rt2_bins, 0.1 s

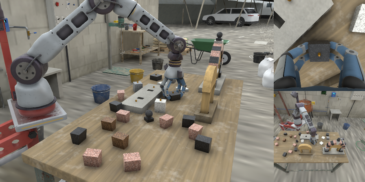R 895 -283 22, 0 1 -100, 99 -16 0, 49, tips 18 -32 146, 18 33 146, -18 33 146, -18 -32 146. Base. Camera 174 -1028 423, 52 78 -35, 83 -56 0

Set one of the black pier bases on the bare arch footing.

0 128 128 130 128 128 128 186 128 128 128 128 128 128 128 128 128 128 128 128 128 128 128
